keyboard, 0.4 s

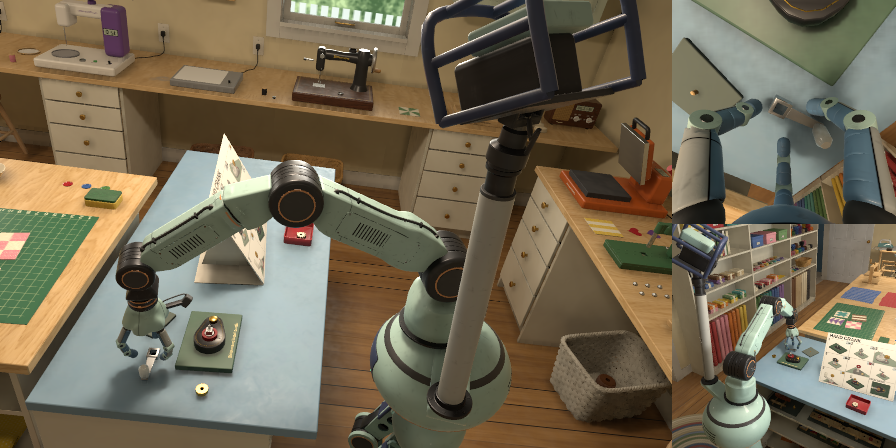R -309 917 811, 1 100 9, 0 9 -100, 58, tips 0 -36 147, 32 19 147, -32 18 147. Base. Camera 958, 7 55 83, 99 -12 0

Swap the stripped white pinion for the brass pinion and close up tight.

> f20 x20 thumb 0 6 -2 index -7 -4 -2 middle 6 -3 -2
